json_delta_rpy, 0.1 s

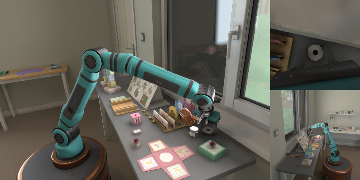R 682 -640 25, 34 9 -94, 26 -97 0, 55. Base. Camera 1 -1142 553, 45 82 -35, 86 -50 -7

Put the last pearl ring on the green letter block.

{"arm": {"position": {"x": -3.0, "y": 5.9, "z": 21.2}, "rotation": {"roll": 0.0, "pitch": 0.0, "yaw": 0.7}, "grip": 0.40}}
